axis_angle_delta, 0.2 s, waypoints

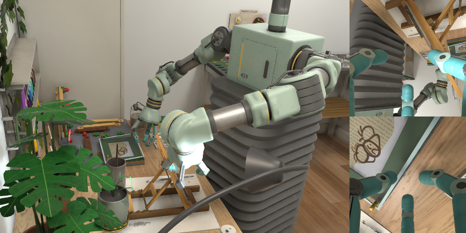R 373 -296 52, 27 0 -96, -92 30 -26, 34, tips 0 -25 146, 22 13 147, -22 12 146. L 507 156 235, -49 -45 -75, 87 -35 -36, 61, tips 0 39 147, 33 -19 146, -33 -19 146. Base. Camera 1058 807 763, -55 -72 -42, -81 58 6

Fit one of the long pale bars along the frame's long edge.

right position: 0.1 0.0 -0.9; rotation: -0.39 -0.92 0.09 0.1; gripper: 3.4; index: 0.0 0.0 0.0; middle: 0.0 0.0 0.0
left position: 0.0 0.0 0.0; gripper: 6.1; thumb: 0.0 0.0 0.0; index: 0.0 0.0 0.0; middle: 0.0 -0.1 0.0
base: 0.0 0.0 0.0
